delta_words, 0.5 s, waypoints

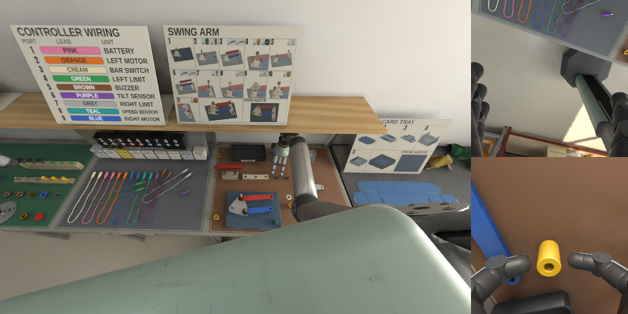R 243 760 494, 1 100 0, -20 0 -98, 33, tips 0 -27 129, 23 103 129, 0 25 130, -23 103 129. L -485 234 132, 0 100 0, 97 0 23, 126, tips 0 76 145, 23 -74 147, 0 -74 147, -23 -74 147. Base. Head -13 56. Camera 1577, 0 83 56, 100 0 0

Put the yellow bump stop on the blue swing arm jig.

R right 0 close 12t500505500i500500500m500493500r500499501 L right 0 B500500500 E501500
